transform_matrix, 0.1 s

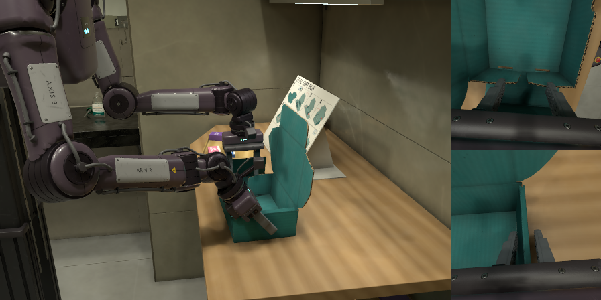R 516 -98 38, 64 -2 -77, 3 -100 5, 25. L 491 134 83, 1 0 -100, -100 -2 -1, 63. Base. Camera 318 -960 556, 10 93 -34, 99 -12 -3
right matrix: 0.769 0.033 0.639 0.516 0.056 -0.998 -0.016 -0.098 0.637 0.048 -0.769 0.038; gripper: 0.025
left matrix: 0.019 -1.000 0.011 0.491 -1.000 -0.019 -0.005 0.134 0.005 -0.011 -1.000 0.083; gripper: 0.063
base: 0.000 0.000 0.000

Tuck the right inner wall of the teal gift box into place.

right matrix: 0.766 0.027 0.642 0.518 0.057 -0.998 -0.026 -0.101 0.640 0.057 -0.766 0.038; gripper: 0.002
left matrix: 0.019 -1.000 0.005 0.490 -1.000 -0.019 -0.002 0.135 0.002 -0.005 -1.000 0.076; gripper: 0.064
